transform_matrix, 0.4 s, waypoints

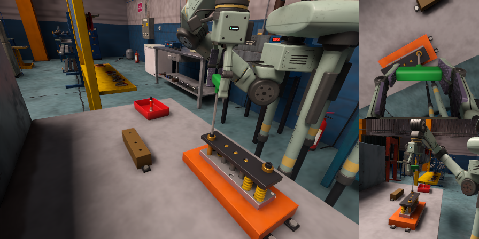R 444 325 252, 2 0 -100, 12 -99 0, 74. Base. Camera 497 738 364, 8 -89 -45, -99 -10 3
matrix: 0.992 0.124 0.022 0.444 0.124 -0.992 0.004 0.325 0.023 -0.001 -1.000 0.252; gripper: 0.074
base: 0.000 0.000 0.000

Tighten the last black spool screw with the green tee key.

matrix: 0.979 0.201 0.024 0.447 0.201 -0.980 0.006 0.323 0.025 -0.001 -1.000 0.268; gripper: 0.062
